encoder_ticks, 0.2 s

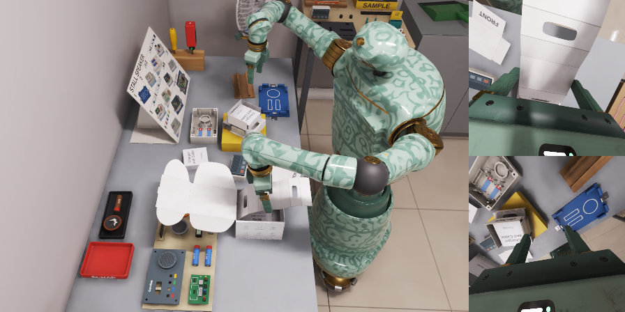R joints 127 72 -90 123 -119 131 -129, 400 -320 215, 1 0 -100, -71 -70 -1, 68. L joints 126 27 -113 80 -100 115 -12, 541 182 163, -21 8 -97, 35 94 0, 104. Torso joints 232. Base. Camera 866 814 1126, -21 -63 -75, -95 32 1
3490,2864,1026,3453,693,3544,585,68,3482,2352,760,2955,916,3358,1914,104,232,0,0,2048

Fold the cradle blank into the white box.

3490,2864,1025,3452,693,3544,585,68,3489,2347,789,2933,903,3314,1934,101,232,0,0,2048
